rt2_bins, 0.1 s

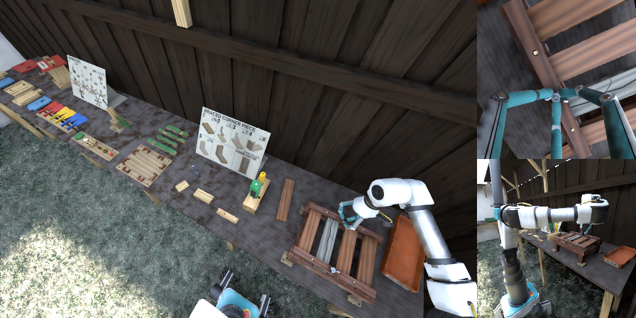R 611 -245 152, 0 0 -100, -59 81 0, 12, tips 0 -13 199, 10 6 199, -11 6 199. Base. Camera 160 27 988, 49 29 -82, 50 -87 -1

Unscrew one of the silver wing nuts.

0 128 128 129 128 128 128 235 128 127 129 128 129 128 127 128 128 128 128 128
